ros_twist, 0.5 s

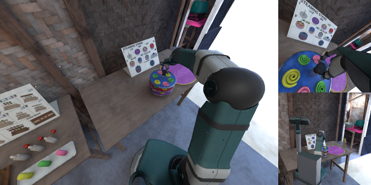R 630 256 221, 0 0 -100, 92 39 0, 11, tips -2 28 125, 33 63 126, 6 45 70. Base. Head 24 53. Camera 8 204 708, 55 25 -80, 41 -91 0

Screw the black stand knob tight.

twist: {linear: {x: 0.000, y: -0.001, z: 0.000}, angular: {x: 0.00, y: 0.00, z: 0.00}}
gripper: {position: 0.002}
thumb: {thumb_x: 0.018, thumb_y: -0.005, thumb_z: -0.002}
index: {index_x: -0.013, index_y: 0.007, index_z: 0.000}
middle: {middle_x: 0.000, middle_y: 0.000, middle_z: 0.000}
cmd_vel: {linear: {x: 0.000, y: 0.000}, angular: {z: 0.000}}
head: {pan: 0.00, tilt: 0.00}
